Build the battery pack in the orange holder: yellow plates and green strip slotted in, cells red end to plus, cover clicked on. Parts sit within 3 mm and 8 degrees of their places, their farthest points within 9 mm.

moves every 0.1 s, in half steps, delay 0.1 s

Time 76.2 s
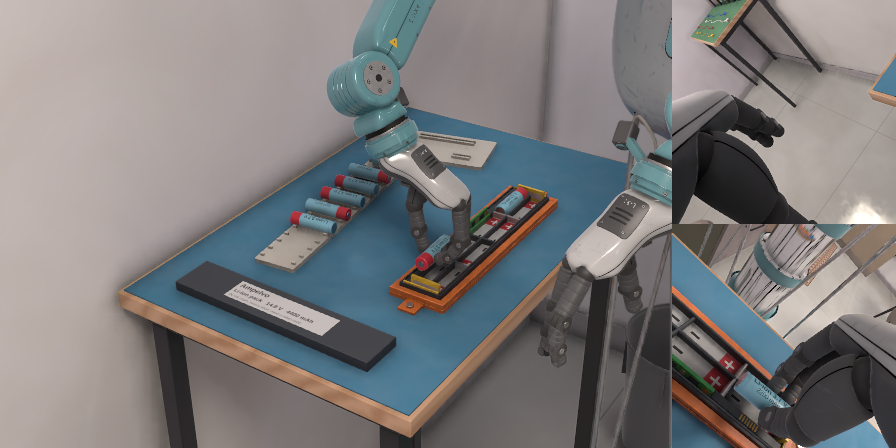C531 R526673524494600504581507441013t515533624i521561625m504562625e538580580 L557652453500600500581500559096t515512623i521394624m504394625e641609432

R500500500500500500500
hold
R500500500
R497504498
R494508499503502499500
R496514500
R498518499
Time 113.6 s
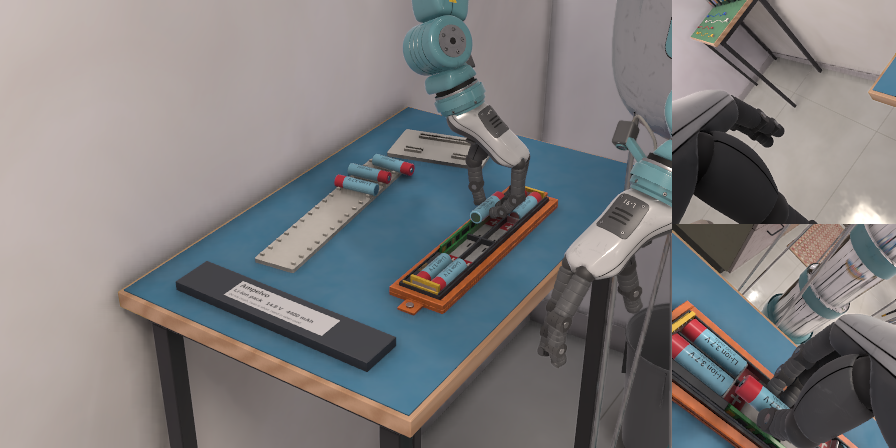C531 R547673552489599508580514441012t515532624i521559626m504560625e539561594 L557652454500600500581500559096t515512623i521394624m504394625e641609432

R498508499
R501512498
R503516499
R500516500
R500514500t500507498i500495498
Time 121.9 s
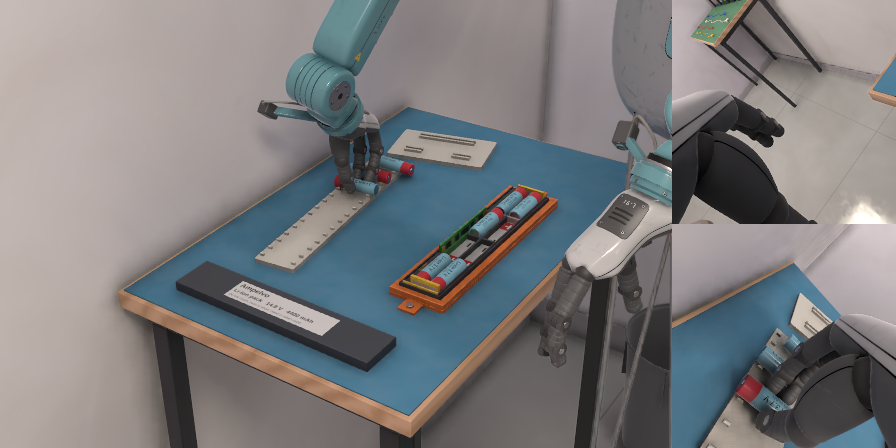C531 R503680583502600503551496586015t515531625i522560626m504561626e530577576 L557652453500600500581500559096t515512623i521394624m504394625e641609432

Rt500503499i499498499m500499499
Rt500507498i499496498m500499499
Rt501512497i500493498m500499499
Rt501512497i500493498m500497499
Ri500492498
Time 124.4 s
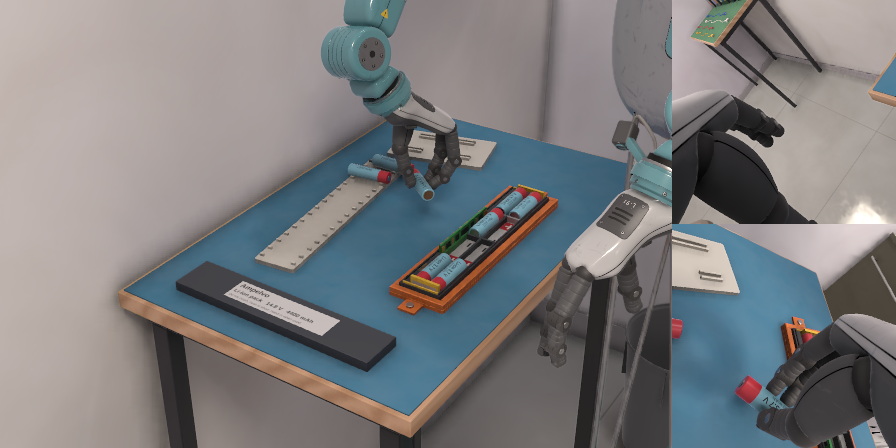C531 R527671566494600500598506518012t515532624i521559625m504560625e534565588 L557652454500600500581500559096t515512623i521394624m504394625e641609432

R542500470498538503500
R542498470498540503500
R542498470500540504500
R542500470501538503500
R542502470501538503500
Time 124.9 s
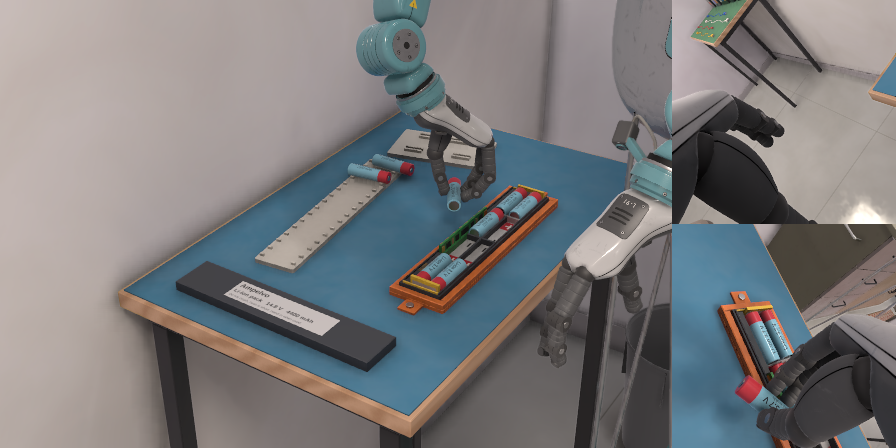C531 R538671557491600502598509482012t515532624i521559625m504560625e536562592 L557652454500600500581500559096t515512623i521394624m504394625e641609432

R542502470500538504500t500511497
R542502470500538504500
R538504472501540503500
R535506474501538503500
R526504481501530503500
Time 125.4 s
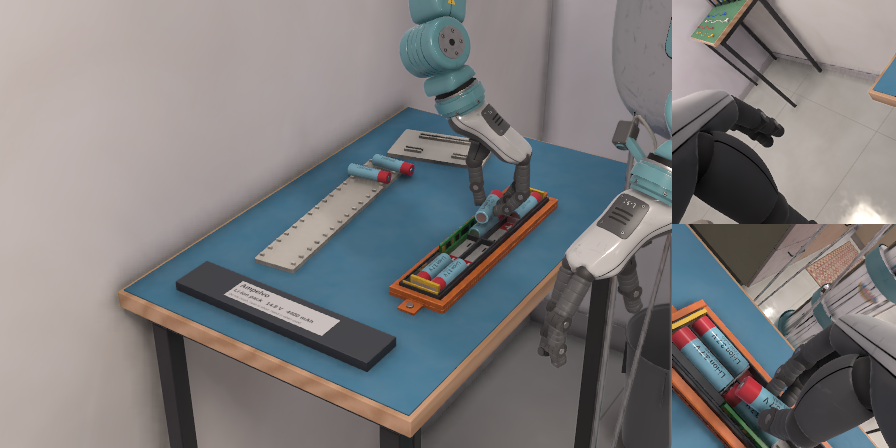C531 R549672550489599507585513448012t514532624i521559625m504560625e538562594 L557652453500600500581500559096t515512623i521394624m504394625e641609432

R516502486502520501500
R507500493500510500500
hold
hold
Rm500498500
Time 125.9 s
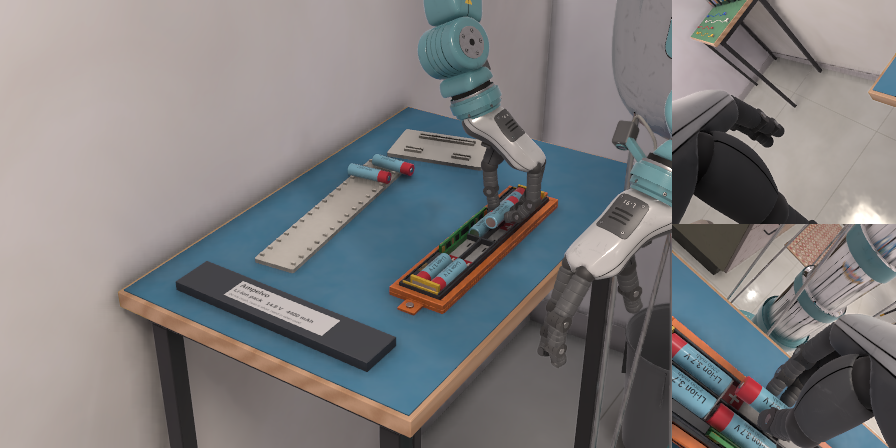C531 R551673548489599508579514441012t514532624i521559625m504560625e539562594 L557652454500600500581500559096t515512623i521394624m504394625e641609432

hold
R499500502
hold
R499500502m501496498
hold
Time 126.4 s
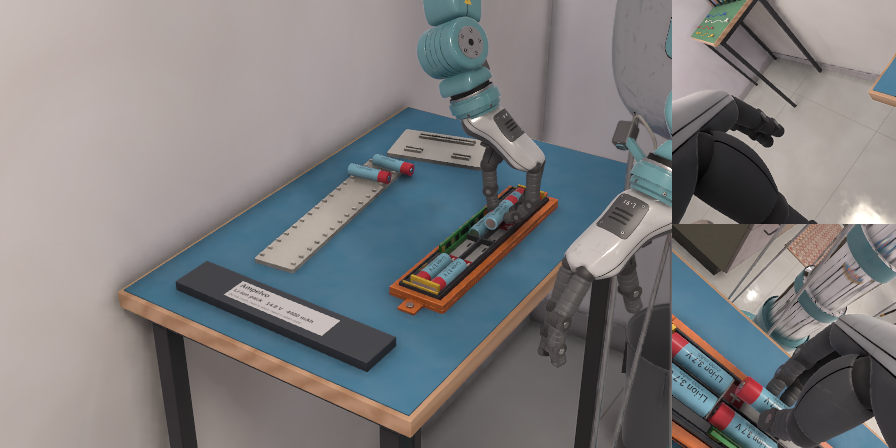C531 R551673548489599508579514441012t514532624i521559625m504560626e539562594 L557652454500600500581500559096t515512623i521394624m504394625e641609432

hold
hold
R502504501503502499500
R503508499503504499500
R503512499501504498500e513514501
R502516501
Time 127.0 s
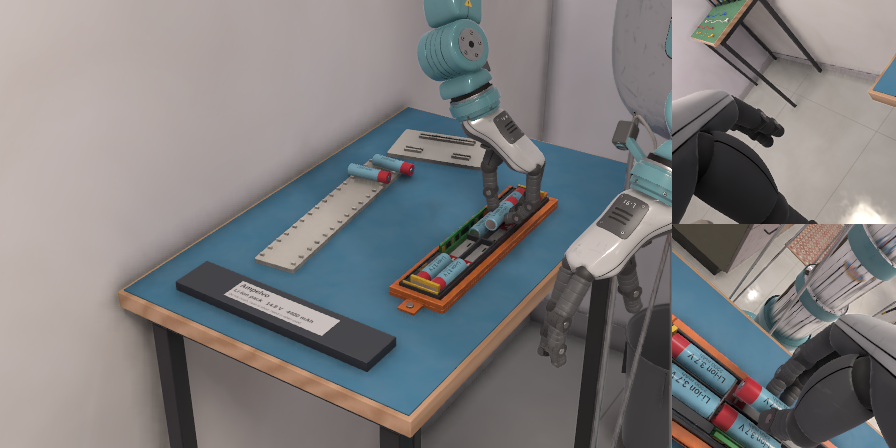C531 R551674548490599509578514439012t514532624i521559625m504560625e540564594 L557652453500600500581500559096t515512623i521394624m504394625e641609432

R502516501
R498512499t502509498i500495498m500498499
R498508499t501503500i500498500m500499500
Rt500499500i500501500m500501500
Rt499498500i500501500m500501500
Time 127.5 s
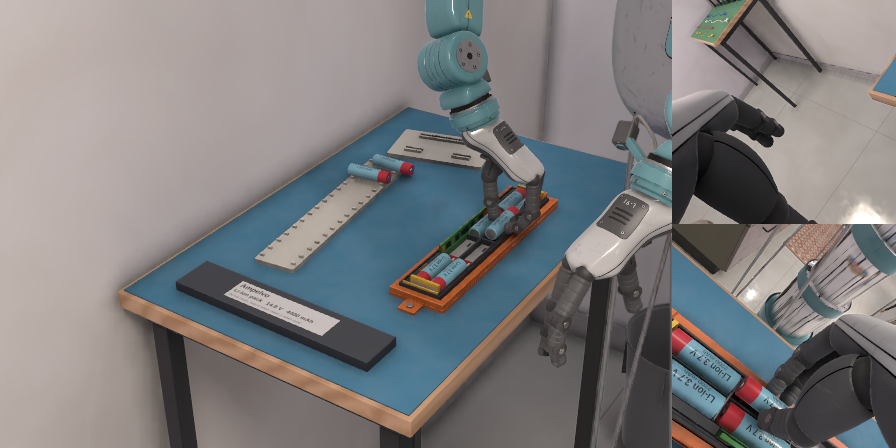C531 R551677548490599510578514439013t515532625i521560626m504561626e542566593 L557652453500600500581500559096t515512623i521394624m504394625e641609432

Rt499497500i500501500m500502500
R499500502t499496500i500502500m500503500
Rt499495500i500503500
Rt500494500
hold
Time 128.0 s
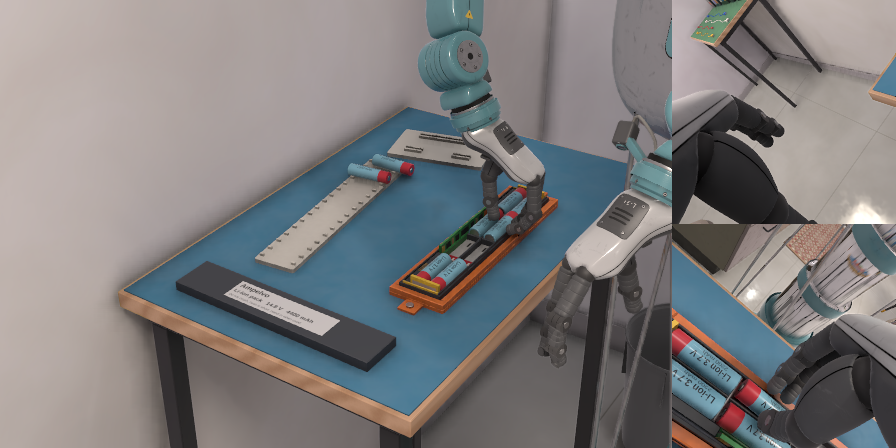C531 R551677549490599510578514439018t514531624i521563626m504564626e542566593 L557652453500600500581500559096t515512623i521394624m504394625e641609432

Rt500494501
hold
Rt500494501
hold
Rt499494501
Rt499493502
Rt501498501i500496500m500496500
R498494503498500499500t501503501i500494500m500494500
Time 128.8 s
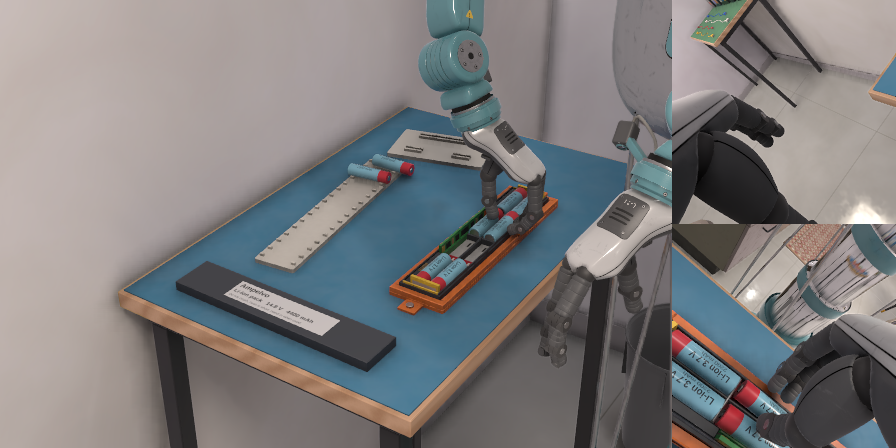C531 R551677548490599510578514439019t514529624i521563626m504563626e542566594 L557652453500600500581500559096t515512623i521394624m504394625e641609432

R497486505494498494500t501504500i500494499
R498484503490498489500t500506500i500493500m500494500
R497486505489498488500t500506500i500494500m500494500
R498492503490498489500t500505500i500495500m500494500
R499498502494498491500t500506499i500495499m500495499
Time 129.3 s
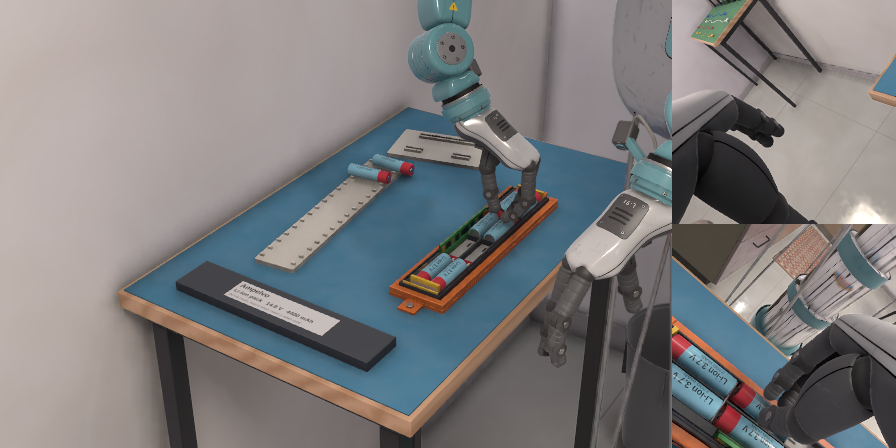C531 R551674549497600503580504440005t515535625i521554626m504555626e541564594 L557652453500600500581500559096t515512623i521394624m504394625e641609432

R500506500496498495500t500506500
R498510499t500505500
R498514499t500504500m500499500
R500518500t501506498i500495499m500497499
R500516500t501508497i499494498
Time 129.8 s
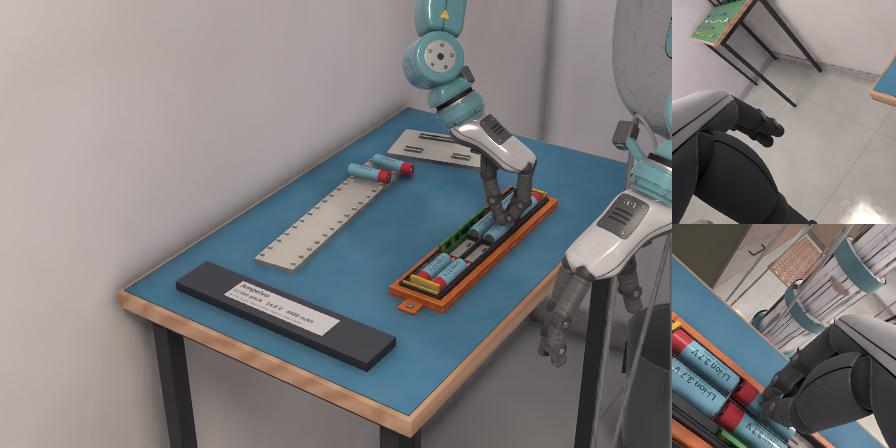C531 R551676549500600500580500440000t515540625i521551626m504549624e543567593 L557652453500600500581500559096t515512623i521394624m504394625e641609432

R496516502
R496514502t502517493i498489495m500497499
Rt502520492i499487494m500496499
Rt502514495i500491497m500498501
Rt501508498i500494498m500500502
